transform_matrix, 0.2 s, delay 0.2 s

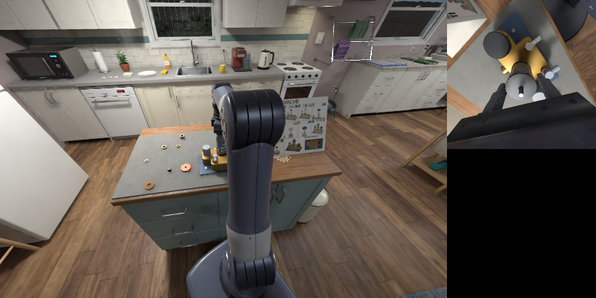R 487 -175 1061, 1 0 -100, -72 70 0, 67. Base. Camera 12 109 1499, 63 -39 -67, -52 -85 0
matrix: -0.698 -0.716 0.008 0.487 -0.716 0.698 0.003 -0.175 -0.007 -0.003 -1.000 1.061; gripper: 0.067
base: 0.000 0.000 0.000

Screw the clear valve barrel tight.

matrix: 0.128 -0.992 0.001 0.487 -0.992 -0.128 0.002 -0.175 -0.002 -0.001 -1.000 1.060
